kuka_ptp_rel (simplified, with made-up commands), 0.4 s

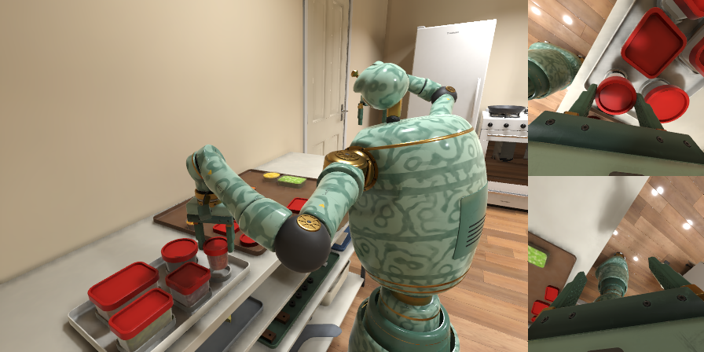R joints 165 66 -120 106 -115 141 -171, 412 -369 273, 1 0 -100, -42 -91 0, 110. L joints 113 121 -83 123 144 -134 1, 244 544 96, 1 0 -100, 76 65 0, 65. Torso joints 226. Base. Camera -325 814 484, 76 -57 -33, -61 -79 -5

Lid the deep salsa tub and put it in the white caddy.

R: PTP_REL {A1 -0.34, A2 0.12, A3 0.06, A4 0.16, A5 0.05, A6 -0.30, A7 0.26}
L: PTP_REL {A1 4.42, A2 0.88, A3 -7.95, A4 0.70, A5 -6.74, A6 3.70, A7 -2.81}
L: GRIP(55.1)
SET_torso({t1 1.6})
SET_base({forward 0.3, left -0.2, turn_left 0.01})
